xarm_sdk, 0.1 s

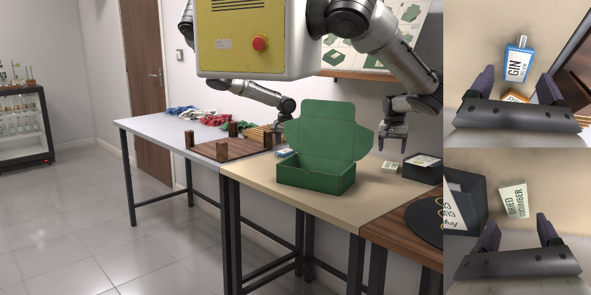R 601 -232 91, 14 1 -99, -10 99 0, 67. L 563 205 57, 0 0 -100, 22 98 0, 78. Base. Camera -901 -558 540, 76 58 -29, 60 -80 -4
right.set_servo_cartesian([600.9, -231.6, 90.7, -179.9, 7.9, -174.0])
right.set_gripper_position(607)
left.set_servo_cartesian([563.1, 205.5, 57.3, -179.9, -0.2, 167.2])
left.set_gripper_position(705)
base.move(0.0, 0.0, 0.0)

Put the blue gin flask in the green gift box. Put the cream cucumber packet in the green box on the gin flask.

right.set_servo_cartesian([602.4, -231.2, 86.7, -179.9, 7.9, -174.0])
left.set_servo_cartesian([563.1, 205.5, 54.3, -179.9, -0.2, 167.2])
base.move(0.1, 0.0, 0.0)
